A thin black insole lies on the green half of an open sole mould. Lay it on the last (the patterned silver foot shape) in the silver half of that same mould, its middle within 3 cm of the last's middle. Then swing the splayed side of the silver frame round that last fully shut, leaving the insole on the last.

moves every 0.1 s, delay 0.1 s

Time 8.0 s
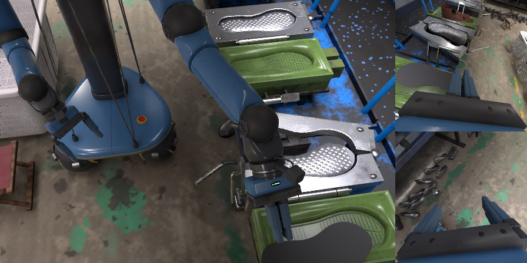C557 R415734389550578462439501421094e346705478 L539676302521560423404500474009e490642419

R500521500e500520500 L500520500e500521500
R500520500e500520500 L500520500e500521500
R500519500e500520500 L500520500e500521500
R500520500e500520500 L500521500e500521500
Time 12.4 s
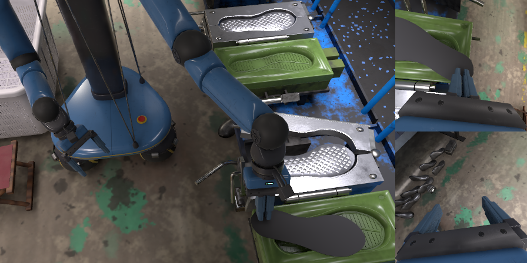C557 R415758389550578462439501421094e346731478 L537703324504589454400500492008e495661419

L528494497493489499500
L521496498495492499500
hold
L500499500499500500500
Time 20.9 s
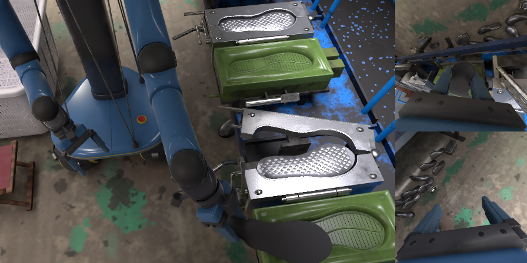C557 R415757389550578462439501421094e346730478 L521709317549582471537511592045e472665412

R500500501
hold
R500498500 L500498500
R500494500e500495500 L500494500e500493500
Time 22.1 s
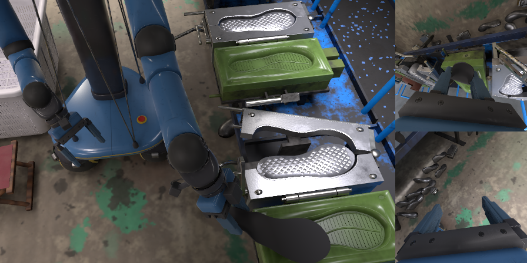C557 R415740389550578462439501421094e347716477 L521692317548582471538511592045e473650411

R500480500e500480500 L500480500e500480500
R500480500e500480500 L500479500e500480500
R500481500e500480500 L500480501e500481500
R500480500e500480500 L500480501e500480500
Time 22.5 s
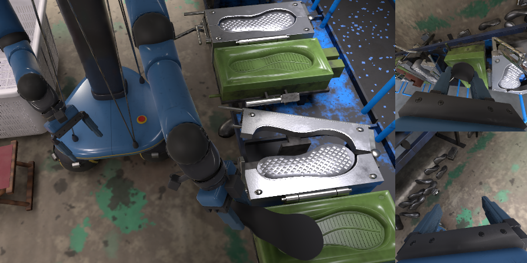C557 R415731389550578462439501421094e347707477 L521683317548582471538511592045e473641411

R500479501e500480500 L499480500e500480500
R500480501e500480500 L500480500e500480500
R499479500e500480500 L500479500e500480500
R499479500e500480500 L500479501e500480500
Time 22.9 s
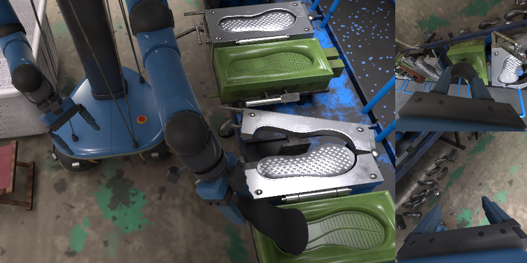C557 R415722389550578462439501421094e347698477 L521674317548582471537511592045e473632411

R500479500e500480500 L500478500e500480500
R500482500e500480500 L500481500e500480500
R500481500e500480500 L500481500e500480500
R500480500e500480500 L500480501e500481500
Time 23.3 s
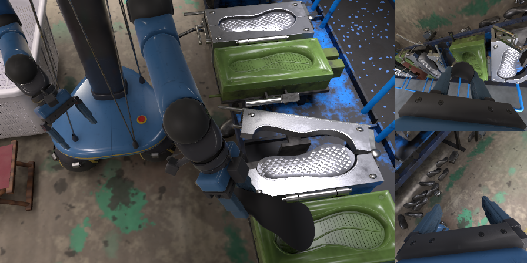C557 R415713389550578462439501421094e347689477 L521665317548582471537511592045e473623411

R500481500e500480500 L500481500e500481500
R500485501e499480501 L500485500e500481500
R500490501e499485501 L500489500e500485500
R500495500e500493501 Le500494500
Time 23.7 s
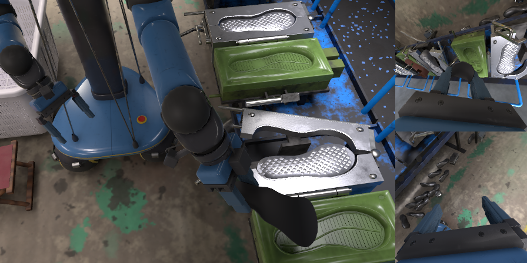C557 R415706389550578462439501421094e346680478 L521658317548582471537511592045e473615411

hold
L500499500
hold
hold
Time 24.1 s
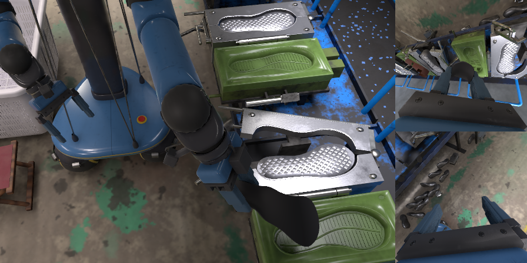C557 R415706389550578462439501421094e346678478 L521657317548582471537511592045e473613411

L507499507500498501500
L516499514500497502500
L526499522500495502500
L534500529501492503500
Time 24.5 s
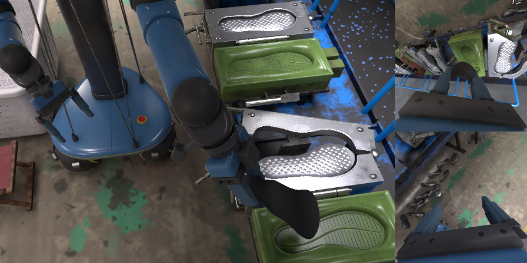C557 R415705389550578462439501421094e346678478 L526657321548583472534511593045e475616413

L539500533501491504500
L541499534501491505500
L541500534501491505500
L540499534501491504500
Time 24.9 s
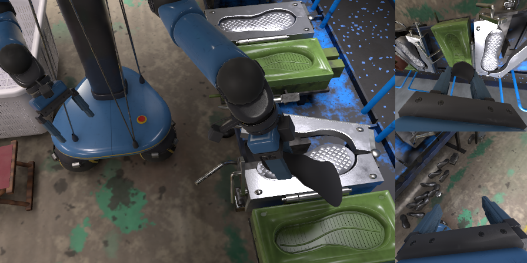C557 R415705389550578462439501421094e346678478 L543657335545587480521512597045e484621418

L540500534501491504500
L540500534501490504500
L538499533501491504500
L536499530500492504500
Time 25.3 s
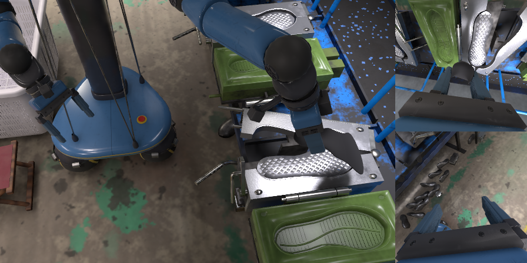C557 R415705389550578462439501421094e346678478 L561657350542590488506511599045e494621423

L527499523500494503500
L517499515501496501500
L508499507501498500500
hold
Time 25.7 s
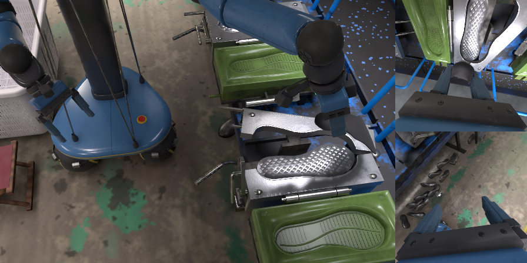C557 R415705389550578462439501421094e346678478 L572657359539592491497510599045e502618427

hold
hold
hold
hold
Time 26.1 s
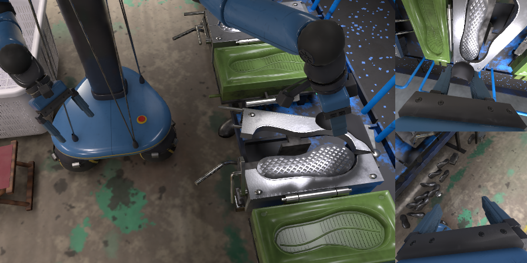C557 R415705389550578462439501421094e346678478 L572657359539591492497510599045e502617427

hold
hold
hold
hold
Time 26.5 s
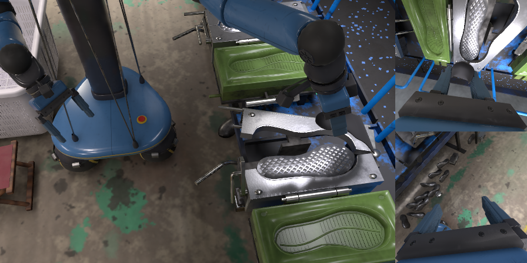C557 R415705389550578462439501421094e346678478 L572657359540591492497510599045e502617427

hold
hold
hold
hold
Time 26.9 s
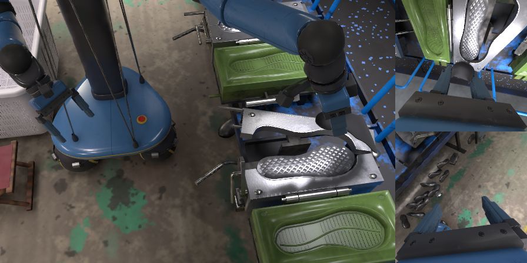C557 R415705389550578462439501421094e346678478 L572657359540591492497510599045e502617427

hold
hold
hold
hold
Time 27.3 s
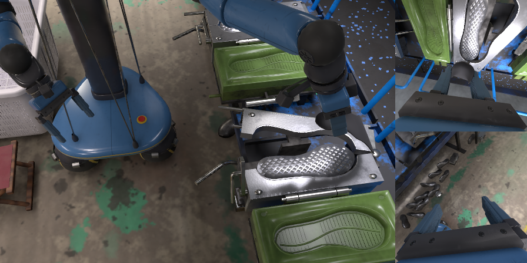C557 R415705389550578462439501421094e346678478 L572657359540591492497510599045e502617427

hold
hold
L497507499
L494515498
L489523498500500501500
